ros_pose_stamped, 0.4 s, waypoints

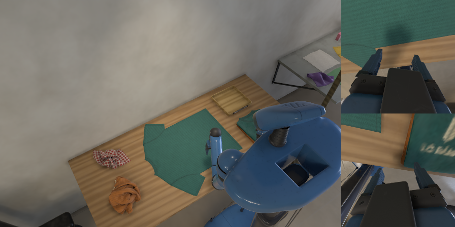R 351 -371 954, 0 0 -100, 36 -93 0, 79. L 444 -6 965, 0 0 -100, -36 -93 0, 79. Base. Camera -378 795 2741, 56 -32 -77, -53 -85 -3
right_pose: {position: {x: 0.3511, y: -0.3710, z: 0.9540}, orientation: {x: -0.983, y: -0.184, z: 0.000, w: 0.001}}
right_gripper: {position: 0.0789}
left_pose: {position: {x: 0.4441, y: -0.0059, z: 0.9650}, orientation: {x: 0.983, y: -0.184, z: -0.001, w: 0.002}}
left_gripper: {position: 0.0789}
base: {forward: 0.0000, left: 0.0000, turn_left: 0.000}

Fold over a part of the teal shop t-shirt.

right_pose: {position: {x: 0.3705, y: -0.3521, z: 0.9552}, orientation: {x: -0.952, y: -0.306, z: -0.001, w: -0.002}}
right_gripper: {position: 0.0744}
left_pose: {position: {x: 0.4205, y: 0.0385, z: 0.9625}, orientation: {x: 0.953, y: -0.304, z: 0.001, w: 0.000}}
left_gripper: {position: 0.0744}
base: {forward: 0.0000, left: 0.0001, turn_left: 0.000}
